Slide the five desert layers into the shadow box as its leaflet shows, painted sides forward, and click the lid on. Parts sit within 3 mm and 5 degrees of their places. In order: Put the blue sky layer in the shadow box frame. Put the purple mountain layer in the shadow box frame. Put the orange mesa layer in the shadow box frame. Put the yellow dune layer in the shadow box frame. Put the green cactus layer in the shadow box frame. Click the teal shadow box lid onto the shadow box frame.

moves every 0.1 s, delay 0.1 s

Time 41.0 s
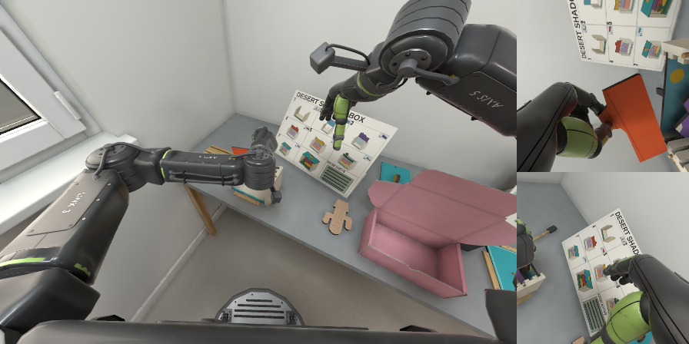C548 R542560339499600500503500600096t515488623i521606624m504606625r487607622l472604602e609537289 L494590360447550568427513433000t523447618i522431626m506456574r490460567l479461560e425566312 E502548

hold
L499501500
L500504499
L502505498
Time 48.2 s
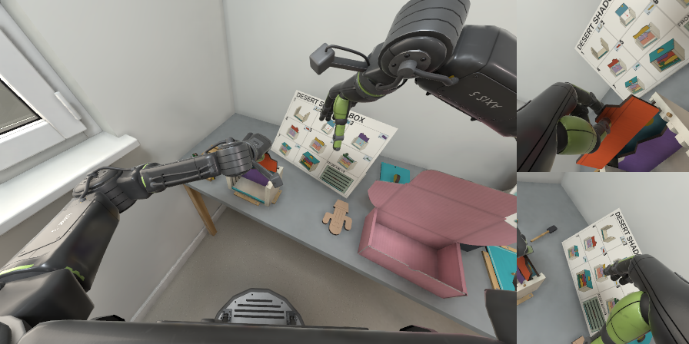C548 R542560339499600500504500600096t515488623i521606624m504606625r487607622l472604602e609537289 L499599356490590543446531422000t522442617i522426627m506456574r490460567l479461560e415579305 E502548

L498498495502500504500
L499499495502500504500
L499498496502500504500
L499498496502500503500
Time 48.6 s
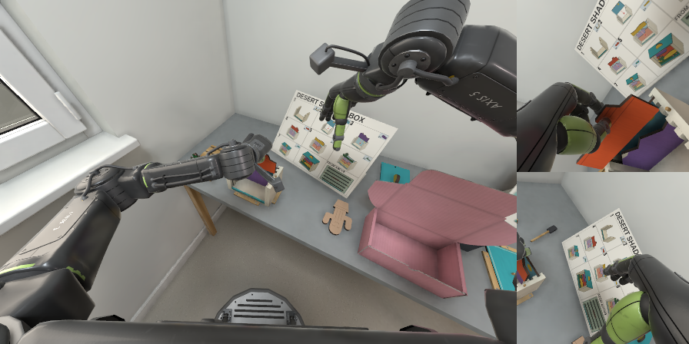C548 R542560339499600500503500600096t515488623i521606624m504606625r487607622l472604602e609537289 L498599355485588545444530423000t522442617i522426627m506456574r490460567l479461560e416578306 E502548

hold
hold
hold
L499502498
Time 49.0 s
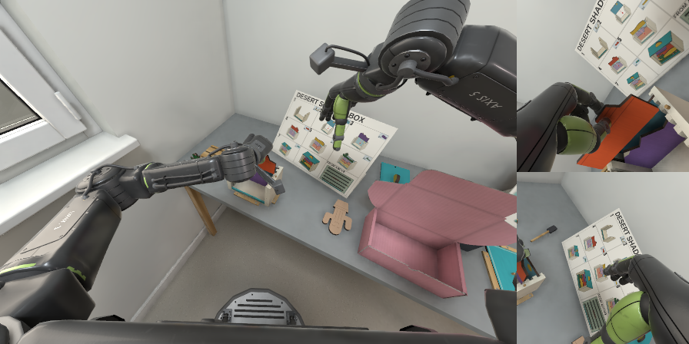C548 R542560339499600500503500600096t515488623i521606624m504606625r487607622l472604602e609537289 L498598354483587546444530423000t522442617i522426627m506456574r490460567l479461560e416578306 E502548

L498505498500499501500
L498507498
L499506499
L500505499
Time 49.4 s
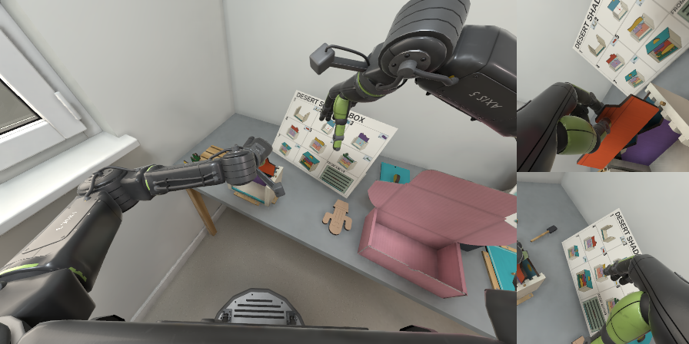C548 R542560339499600500503500600096t515488623i521606624m504606625r487607622l472604602e609537289 L497601354482587546444529423000t522442617i522426627m506456574r490460567l479461560e416579306 E502548

L499504499
L500503498
L501502498501500499500
L500503499500500498500
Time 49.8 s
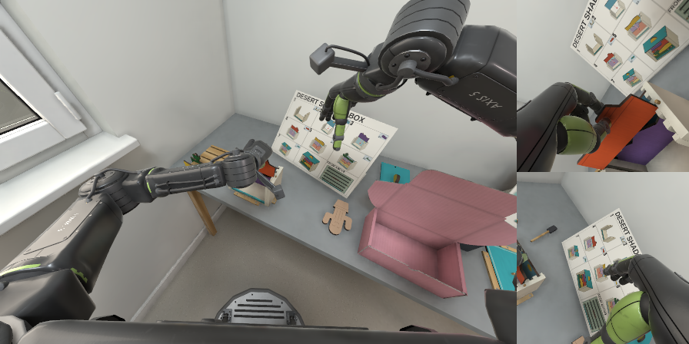C548 R542560339499600500503500600096t515488623i521606624m504606625r487607622l472604602e609537289 L498603354482587546444530423000t522442617i522426627m506456574r490460567l479461560e416580306 E502548

L498504499498500497500
L497505500498500497500
L497506500
L498504500500500499500
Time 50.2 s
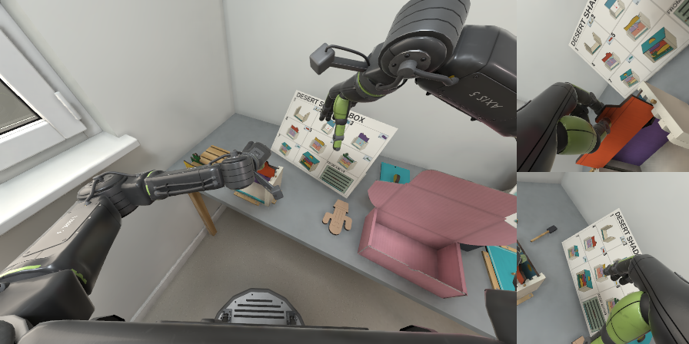C548 R542560339499600500503500600096t515488623i521606624m504606625r487607622l472604602e609537289 L497606354485588544445530422000t522442617i522426627m506456574r490460567l479461560e415582304 E502548

hold
hold
hold
L499508499
L500519499e500506497
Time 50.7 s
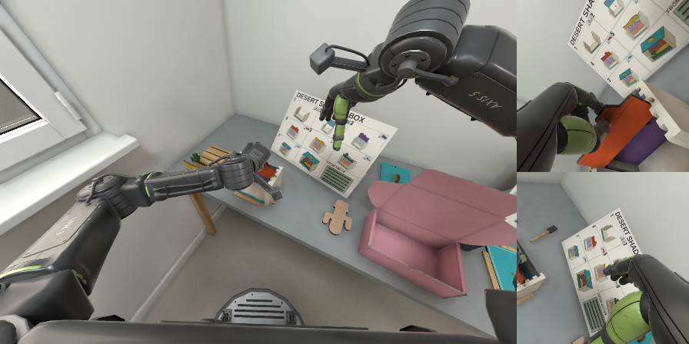C548 R542560339499600500504500600096t515488623i521606624m504606625r487607622l472604602e609537289 L497607354486588544445530422000t522442617i522426627m506456574r490460567l479461560e415582304 E502548

L500528499
L499532499
L499534498
L499532499
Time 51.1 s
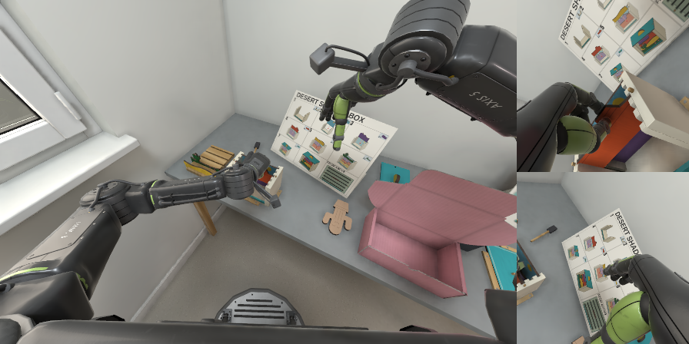C548 R542560339499600500504500600096t515488623i521606624m504606625r487607622l472604602e609537289 L497618354486588544445530422000t522442617i522426627m506456574r490460567l479461560e414587301 E502548

L500524499
L500515499
L500508498
L499504499e500499501
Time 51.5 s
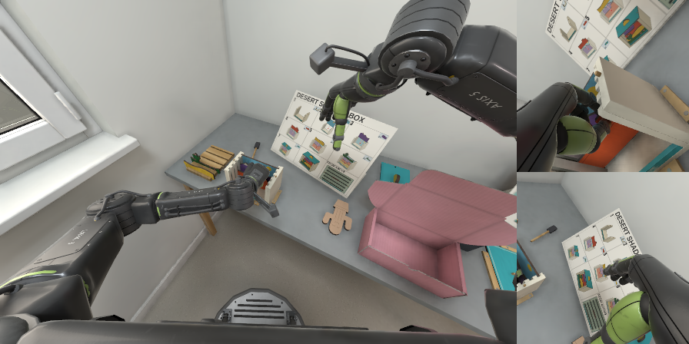C548 R542560339499600500504500600096t515488623i521606624m504606625r487607622l472604602e609537289 L497629355486588544445530422000t522442617i522426627m506456574r490460567l479461560e415593298 E502548

L500502499
hold
hold
hold
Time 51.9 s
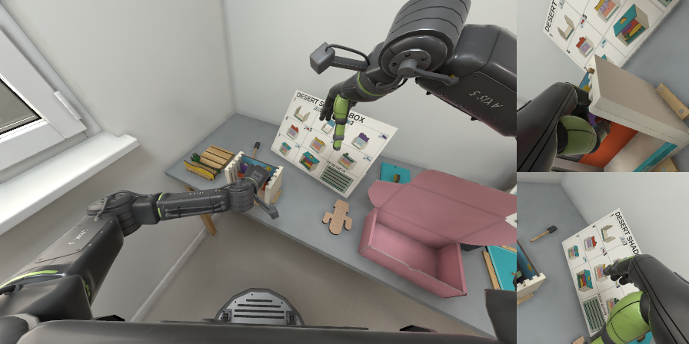C548 R542560339499600500503500600096t515488623i521606624m504606625r487607622l472604602e609537289 L497630355486588545445531422000t522442617i522426627m506456574r490460567l479461560e415592298 E502548

L499499499t502513506i500498500
Lt503517507i500496500
Lt503517507i500495500
Lt500505502i500498500
Lt498497499i500500499
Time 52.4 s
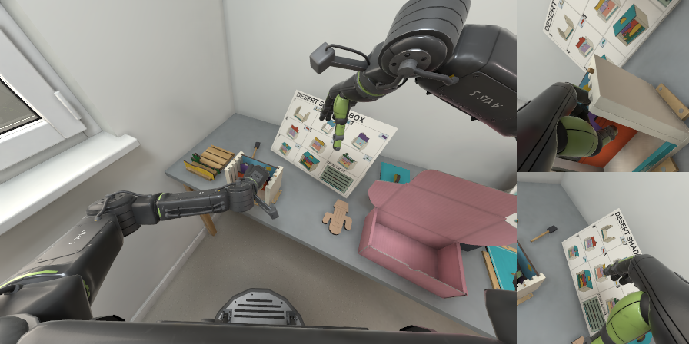C548 R542560339499600500503500600096t515488623i521606624m504606625r487607622l472604602e609537289 L497630354486588545445531422001t525456624i522423627m506456574r490460567l479461560e415592298 E502548

Lt497495498
Li499500499
Lt498499499i499501499
hold
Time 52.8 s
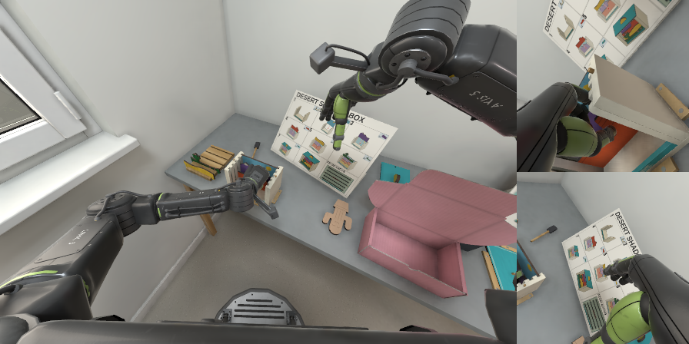C548 R542560339499600500503500600096t515488623i521606624m504606625r487607622l472604602e609537289 L497630355486588545445531422000t522453622i521423626m506456574r490460567l479461560e415592298 E502548

hold
hold
L500487499
L500475499
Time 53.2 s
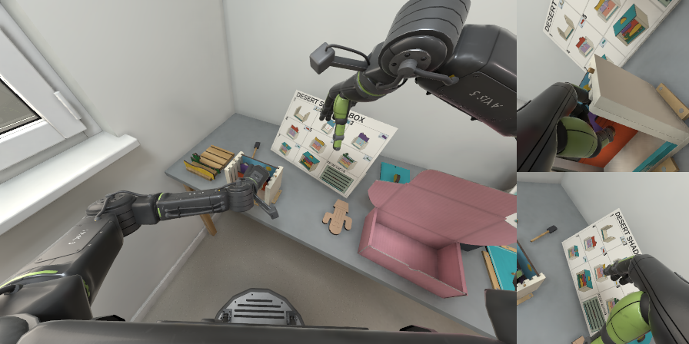C548 R542560339499600500503500600096t515488623i521606624m504606625r487607622l472604602e609537289 L497630354486588544445530422000t521453622i521424625m506456574r490460567l479461560e415592298 E502548

L499465498
L495460498
L481460502e483477504
L466467508500500499500e470474497
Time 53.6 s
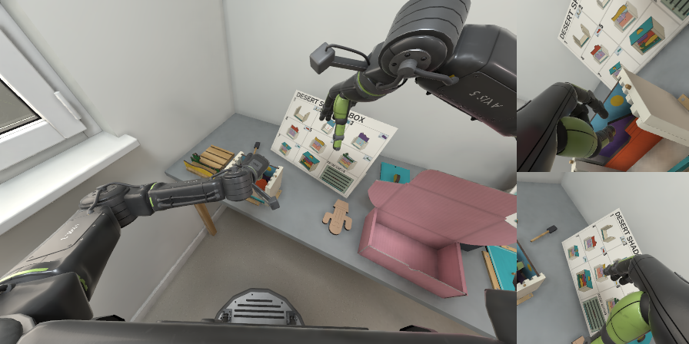C548 R542560339499600500503500600096t515488623i521606624m504606625r487607622l472604602e608537289 L494613355486588545445531422000t521453622i521424625m506456574r490460567l479461560e411585301 E502548

L454481514499500498500
L449493517
L446498518500500498500
L447499518500501498500
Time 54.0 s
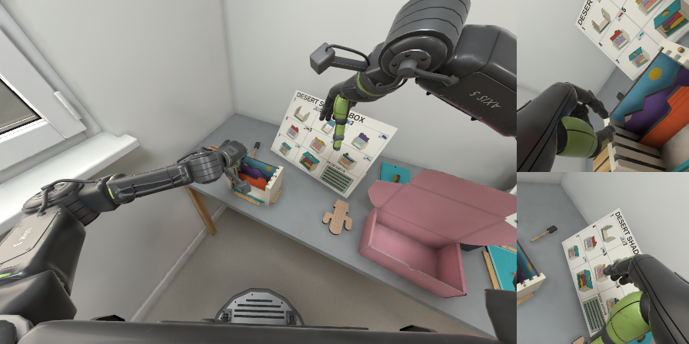C548 R542560339499600500503500600096t515488623i521606624m504606625r487607622l472604602e609537289 L476608361488589544446531422000t521453622i521424625m506456574r490460567l479461560e398579296 E502548

L447500518500501498500
L447500518500500498500
L447499519500500498500e477484478
L448501519500500498500e481483481
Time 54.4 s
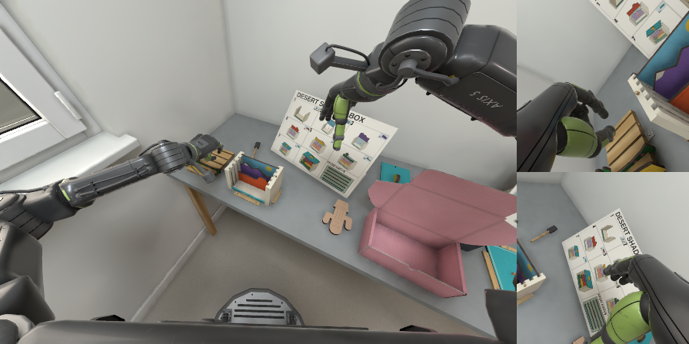C548 R542560339499600500503500600096t515488623i521606624m504606625r487607622l472604602e609537289 L454608369491589544446533422000t521453622i521424625m506456574r490460567l479461560e384573284 E502548

L450508517500500498500
L455518515500500498500
L469532510
L485542504
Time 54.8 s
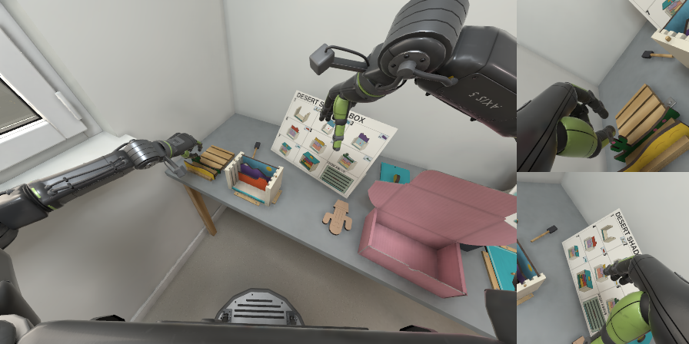C548 R542560339500600500503500600096t515488623i521606624m504606625r487607622l472604602e609537289 L433614377494590544447534422000t521453622i521424625m506456574r490460567l479461560e378569277 E502548

L496541500
L500530499500500500500
L501515498
hold
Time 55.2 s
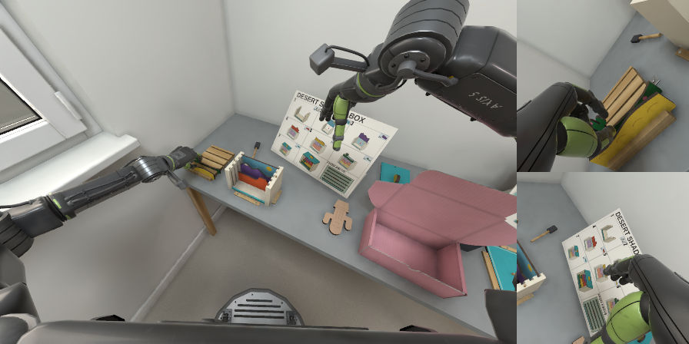C548 R542560339500600500504501600096t515488623i521606624m504606625r487607622l472604602e609537289 L431630377494590543447534422000t521453622i521424625m506456574r490460567l479461560e379575276 E502548

hold
L501499499
hold
L501503499
L500509500
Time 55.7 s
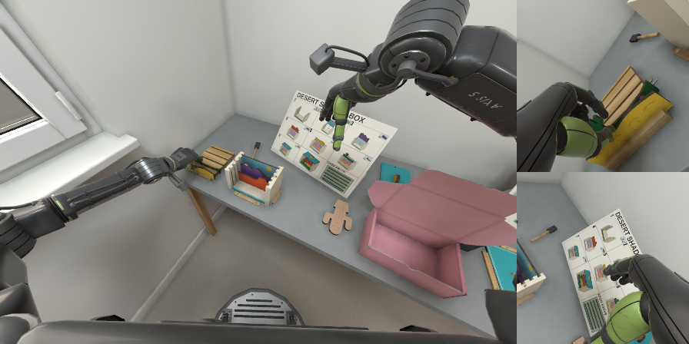C548 R542560339500600500504500600096t515488623i521606624m504606625r487607622l472604602e609537289 L431630377494590544447534422000t521453622i521424625m506456574r490460567l479461560e380576276 E502548

L500513500
L500514499
L500512498
L500511497
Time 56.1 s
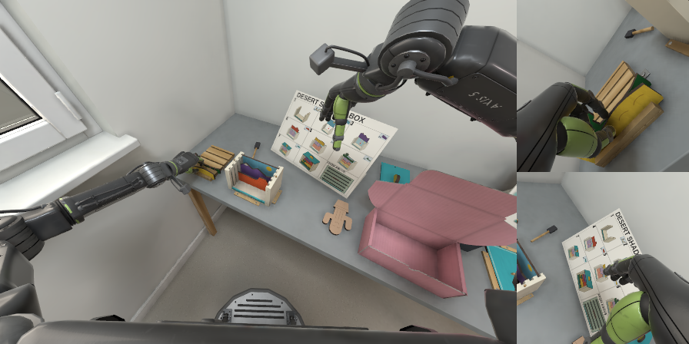C548 R542560339500600500504500600096t515488623i521606624m504606625r487607622l472604602e609537289 L431637377494590543447534422000t521453622i521424625m506456574r490460567l479461560e381579276 E502548

L500507498
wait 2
L501499499
hold
Lt502488494i501503501
hold
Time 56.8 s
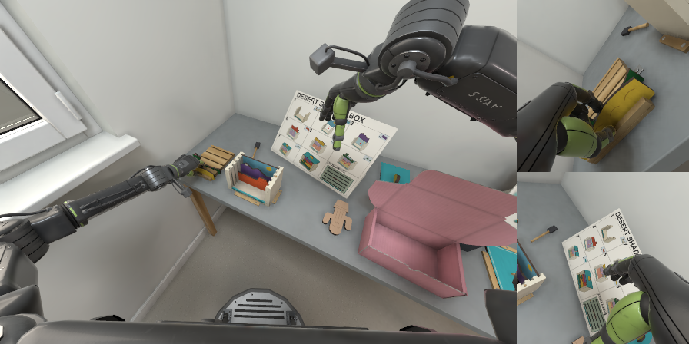C548 R542560339500600500503500600096t515488623i521606624m504606625r487607622l472604602e609537289 L431639377494590544447534422000t521453622i521424625m506456574r490460567l479461560e382581276 E502548

Lt501490494
Li500504500
Lt500496497
Lt500495497
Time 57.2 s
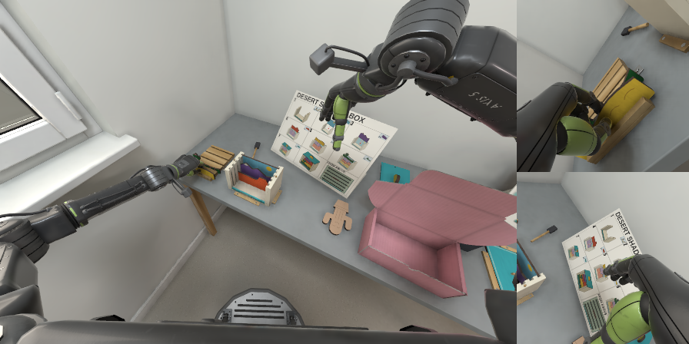C548 R542560339500600500503500600096t515488623i521606624m504606625r487607622l472604602e609537289 L431639377494590544447534422000t523443616i522426626m506456574r490460567l479461560e382581276 E502548

hold
Lt500495498
hold
Lt500494498
hold
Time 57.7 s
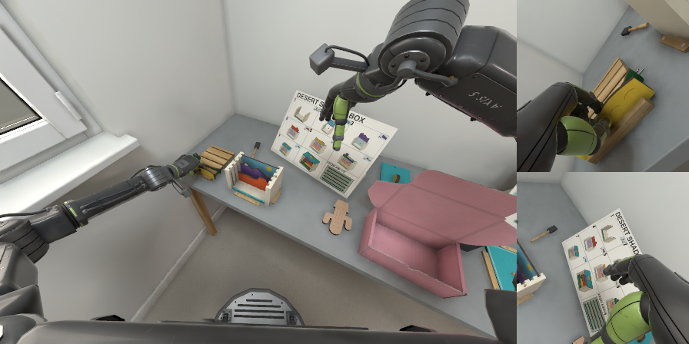C548 R542560339500600500504500600096t515488623i521606624m504606625r487607622l472604602e609537289 L431639377494590544447534422000t522441616i522426626m506456574r490460567l479461560e382581276 E502548

hold
hold
Lt501502500
L501498500t501504500
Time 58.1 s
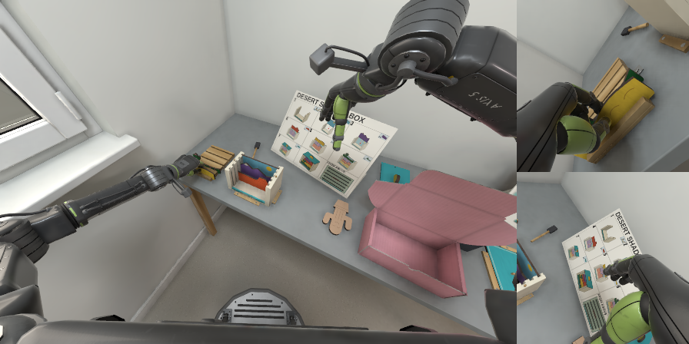C548 R542560339500600500504500600096t515488623i521606624m504606625r487607622l472604602e609537289 L431639377494590544447534422000t522440616i522426626m506456574r490460567l479461560e382581276 E502548

L502498500t500505500
Lt500504500
L501499499t500501500
Lt500497500
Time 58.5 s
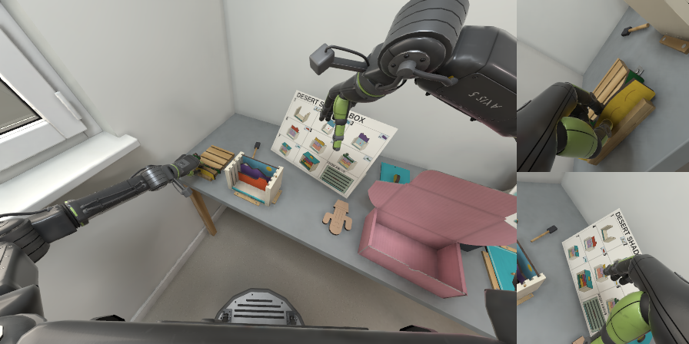C548 R542560339500600500504501600096t515488623i521606624m504606625r487607622l472604602e609537289 L431639377494590544447534422000t523446617i522429626m506456574r490460567l479461560e382581276 E502548

Lt501508503i500495500
Lt500513505
Li500495500
Lt499506503
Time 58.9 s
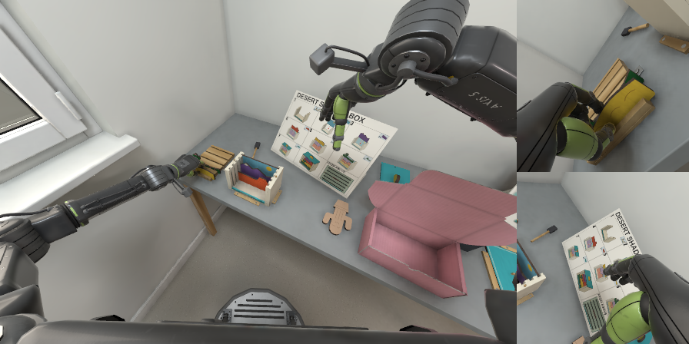C548 R542560339500600500503500600096t515488623i521606624m504606625r487607622l472604602e609537289 L431639377494590544447534422000t523454620i522424626m506456574r490460567l479461560e382581276 E502548

Lt499500501i500500499
Lt499498501
hold
Lt499499500
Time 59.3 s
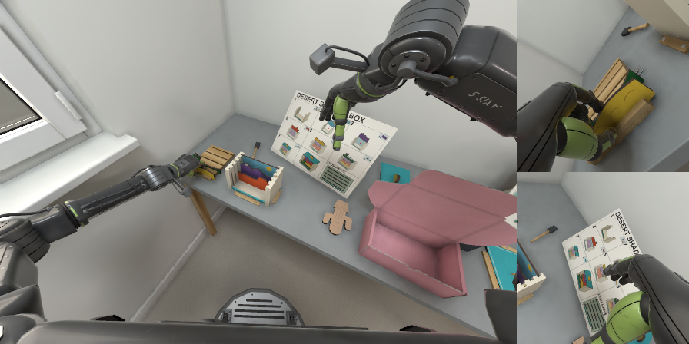C548 R542560339500600500503500600096t515488623i521606624m504606625r487607622l472604602e609537289 L431639377494590544447534422001t522456622i522424625m506456574r490460567l479461560e382581276 E502548

hold
Lt499500500i499500500
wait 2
L500492499
L499484500
L499478500
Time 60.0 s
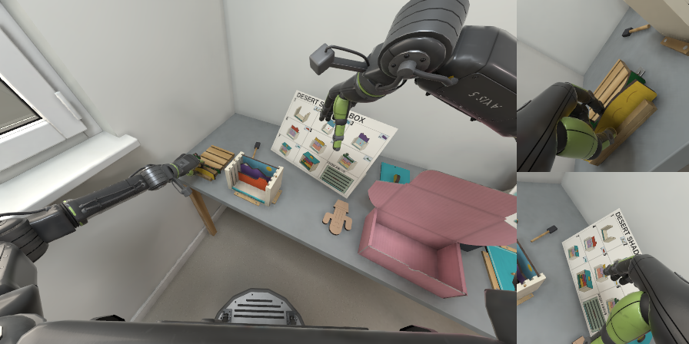C548 R542560339500600500504500600096t515488623i521606624m504606625r487607622l472604602e609537289 L431637377494590544447534422001t521456623i521424625m506456574r490460567l479461560e381581276 E502548

L500478499
L501486500
L501495499
hold
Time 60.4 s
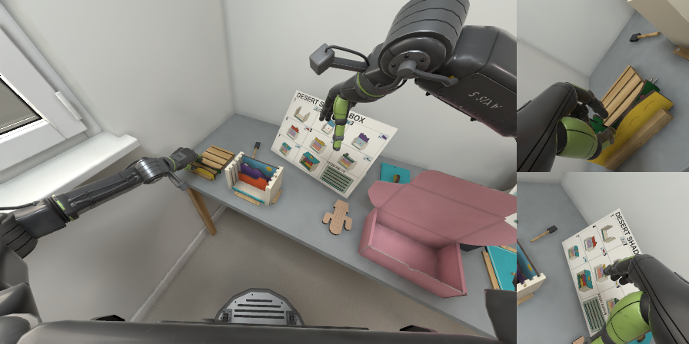C548 R542560339500600500503500600096t515488623i521606624m504606625r487607622l472604602e609537289 L431631378494590544447534422001t521456623i521424625m506456574r490460567l479461560e380577276 E502548

L500499499
Lt500498499
hold
hold
hold
Lt500499500
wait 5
L501508499500501499500
L501518498
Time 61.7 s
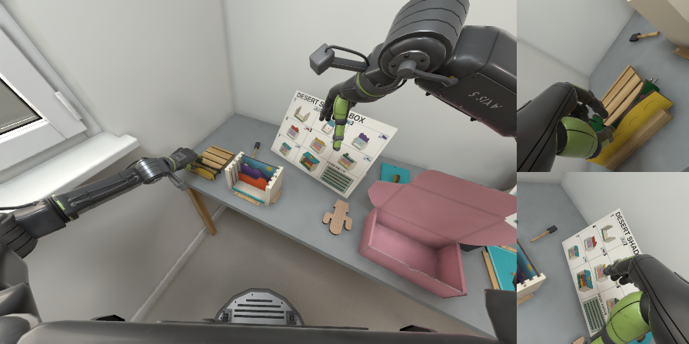C548 R542560339500600500503500600096t515488623i521606624m504606625r487607622l472604602e609537289 L431631378494590544447534422000t521453622i521424625m506456574r490460567l479461560e380577276 E502548

L501520497
L500515498
L500508499
hold
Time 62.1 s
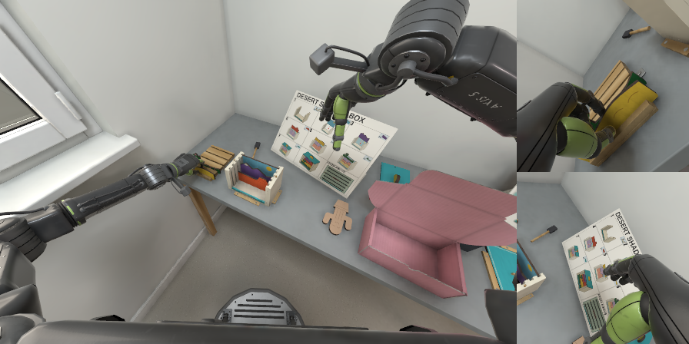C548 R542560339500600500503500600096t515488623i521606624m504606625r487607622l472604602e609537289 L431638377495590543447535423000t521453622i521424625m506456574r490460567l479461560e381581276 E502548

hold
hold
Lt502487494i501503501
hold
hold
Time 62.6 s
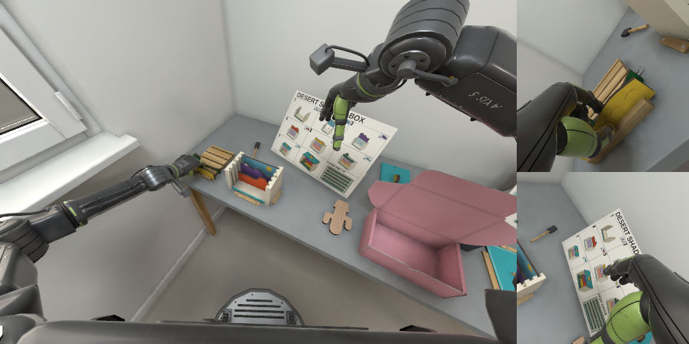C548 R542560339500600500503500600096t515488623i521606624m504606625r487607622l472604602e609537289 L431639377495590544447535423000t522448619i521425626m506456574r490460567l479461560e382581276 E502548

Li500505500
Lt500496497
Lt500496496
hold
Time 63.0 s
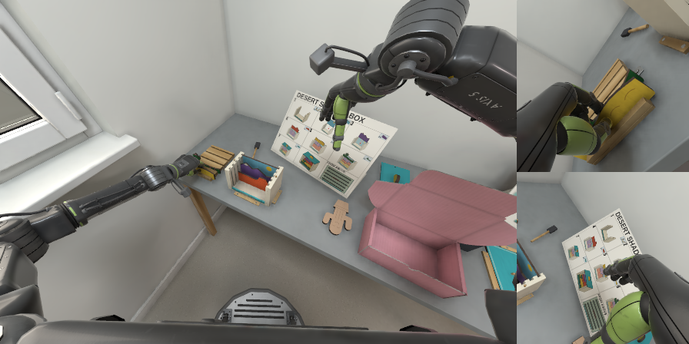C548 R542560339500600500504500600096t515488623i521606624m504606625r487607622l472604602e609537289 L431639377495590544447535423000t523442616i522427626m506456574r490460567l479461560e382581276 E502548

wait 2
L500485499t500496499
L500471499e493482502
L500457499e491475502
L501450498e491474500
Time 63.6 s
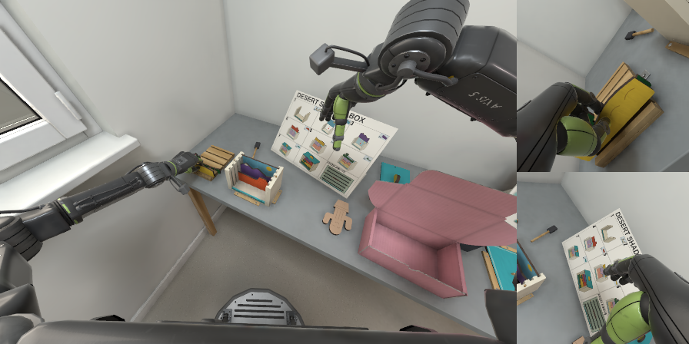C548 R542560339500600500504500600096t515488623i521606624m504606625r487607622l472604602e609537289 L431633377495590544447535423000t523442616i522427626m506456574r490460567l479461560e380577276 E502548

L504446498e493475501
L509448496e495479501
L523458490501500501500e499487504
L537470484
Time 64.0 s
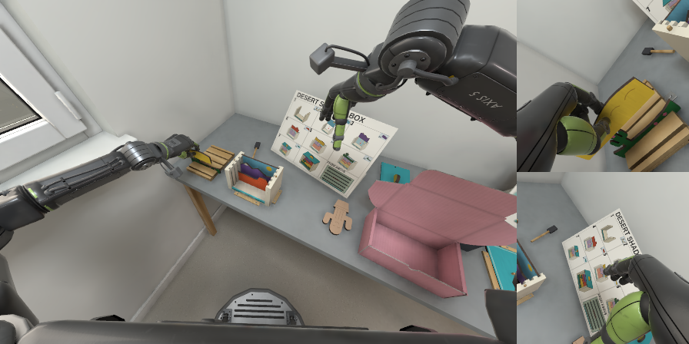C548 R542560339500600500503500600096t515488623i521606624m504606625r487607622l472604602e609537289 L432612376495590544447535423000t523441616i522427626m506456574r490460567l479461560e377567276 E502548

L547485480500500501500
L550494480500499501500
L552500479
L551500478501500501500
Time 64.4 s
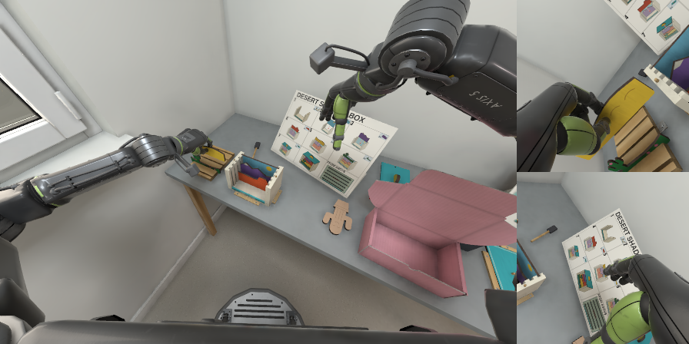C548 R542560339500600500503500600096t515488623i521606624m504606625r487607622l472604602e609537289 L451604369493589544447534423000t523441616i522427626m506456574r490460567l479461560e380568281 E502548

L551500478501500502500e526513525
L550500478e530511527
L549499479500500501500
L546500481
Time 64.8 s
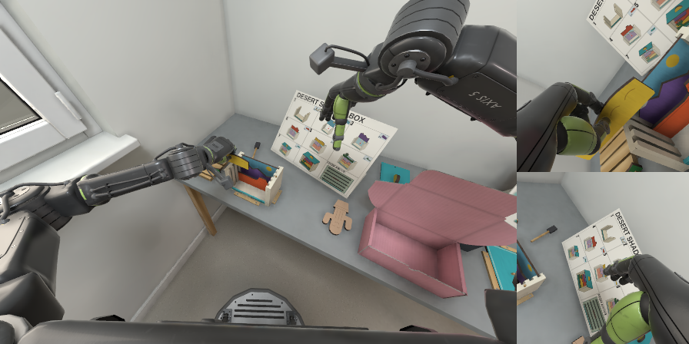C548 R542560339500600500504500600096t515488623i521606624m504606625r487607622l472604602e609537289 L472605360491589545446534423000t523441616i522427626m506456574r490460567l479461560e391575292 E502548

L538500484500501501500
L528499487
L514499492500500501500
hold
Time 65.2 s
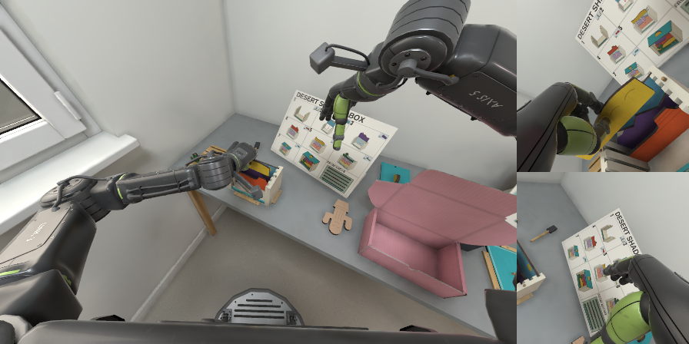C548 R542560339500600500504500600096t515488623i521606624m504606625r487607622l472604602e609537289 L489605353490589545445533423000t523441616i522427626m506456574r490460567l479461560e404579300 E502548

L499499499
hold
hold
hold
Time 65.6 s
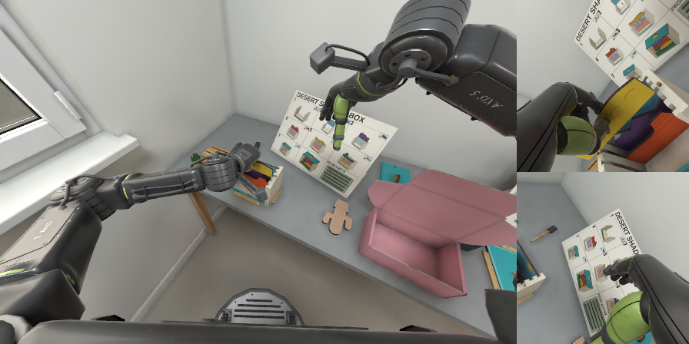C548 R542560339500600500503500600096t515488623i521606624m504606625r487607622l472604602e609537289 L490605352490589545445533423000t523441616i522427626m506456574r490460567l479461560e406580300 E502548

L499499499
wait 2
L499505499
L499510499
L499510499
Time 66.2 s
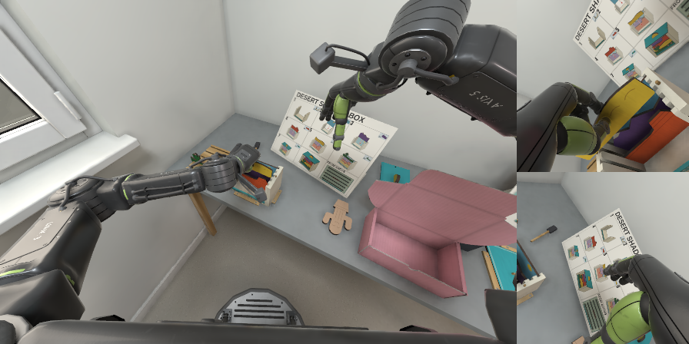C548 R542560339499600500504500600096t515488623i521606624m504606625r487607622l472604602e609537289 L490607353490589545445532423000t523441616i522427626m506456574r490460567l479461560e405580300 E502548

L499507499
L499506499
L500504499
L501503498
